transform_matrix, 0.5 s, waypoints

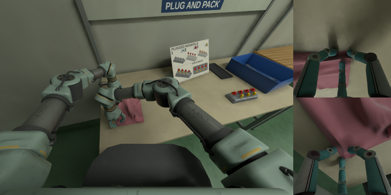R 425 190 16, 0 0 -100, -76 -65 0, 31, tips 0 -23 147, 21 13 146, -20 12 147. L 666 234 16, 5 1 -100, 76 65 4, 32, tips 0 23 147, 21 -12 147, -21 -12 147. Base. Head 0 48. Camera 105 2 605, 67 0 -75, 0 -100 0
right matrix: 0.650 -0.760 0.004 0.425 -0.760 -0.650 -0.004 0.190 0.006 -0.001 -1.000 0.016; gripper: 0.031; thumb: 0.000 -0.023 0.147; index: 0.021 0.013 0.146; middle: -0.020 0.012 0.147
left matrix: -0.644 0.763 0.052 0.666 0.764 0.645 0.005 0.234 -0.029 0.043 -0.999 0.016; gripper: 0.032; thumb: 0.000 0.023 0.147; index: 0.021 -0.012 0.147; middle: -0.021 -0.012 0.147
base: 0.000 0.000 0.000
head: 0.001 0.838

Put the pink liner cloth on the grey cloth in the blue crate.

right matrix: 0.650 -0.760 0.003 0.426 -0.760 -0.650 -0.001 0.185 0.002 -0.002 -1.000 0.014; gripper: 0.015; thumb: 0.000 -0.014 0.147; index: 0.016 0.009 0.147; middle: -0.012 0.007 0.147
left matrix: -0.644 0.763 0.051 0.667 0.765 0.645 0.007 0.229 -0.028 0.044 -0.999 0.014; gripper: 0.014; thumb: 0.000 0.014 0.147; index: 0.013 -0.008 0.147; middle: -0.014 -0.008 0.147
